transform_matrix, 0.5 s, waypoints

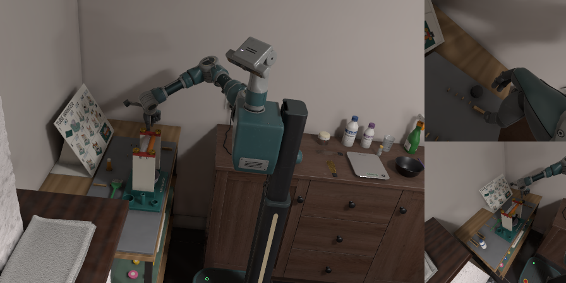R 496 -444 132, -5 0 -100, 3 -100 -1, 51, tips 15 14 124, 24 80 125, 6 81 125, -10 40 66, -22 39 59. Base. Camera 206 1353 1194, -1 -85 -52, -99 -5 10
matrix: 0.998 0.033 -0.049 0.496 0.033 -0.999 0.004 -0.444 -0.048 -0.006 -0.999 0.132; gripper: 0.051; thumb: 0.015 0.014 0.124; index: 0.024 0.080 0.125; middle: 0.006 0.081 0.125; ring: -0.010 0.040 0.066; little: -0.022 0.039 0.059
base: 0.000 0.000 0.000

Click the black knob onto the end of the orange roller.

matrix: 0.974 -0.224 -0.002 0.507 -0.224 -0.974 -0.004 -0.488 -0.001 0.004 -1.000 0.075; gripper: 0.052; index: 0.024 0.081 0.125; little: -0.021 0.040 0.059
